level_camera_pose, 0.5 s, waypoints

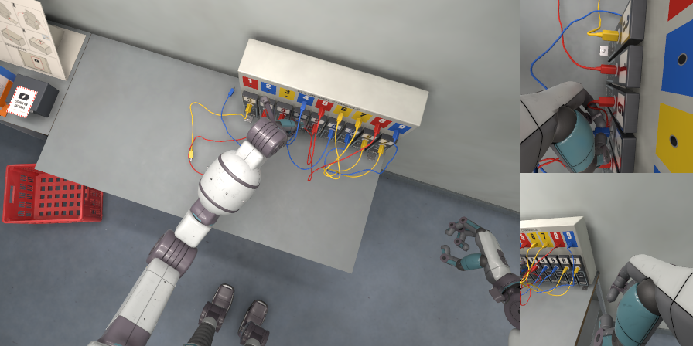R 496 1023 -26, -57 80 18, 38 7 92, 13, tips 24 35 133, 26 82 135, 9 55 93. L 122 1149 341, 80 48 36, 50 -86 2, 0, tips 19 -52 132, 26 -80 135, 9 -56 79. Base. Camera 1286, -1 99 15, 100 1 0
R624756243443580518538507592013t500500500i500500500m500500500 L530787335580548536550414502000t500500500i500500500m500500500 B500500500

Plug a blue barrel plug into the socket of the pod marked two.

R624756244443580517538507592013i500501500m499500500 L531787338580548536550414502000t509476484i506526485
